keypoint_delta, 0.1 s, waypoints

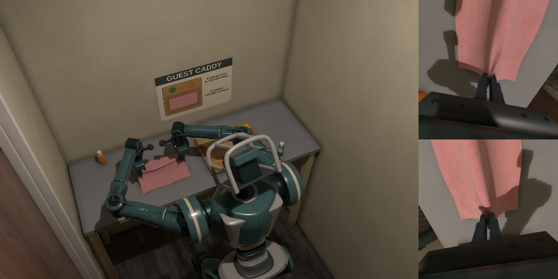R -170 1522 1260, -1 100 1, -44 -2 90, 7. L -369 1523 1165, -1 100 1, 44 1 -90, 7. Base. Camera 1589, -1 74 67, 100 2 0

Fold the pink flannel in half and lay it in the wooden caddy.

R523410525493501515495499505 L533410506494501513494499503 B501500500
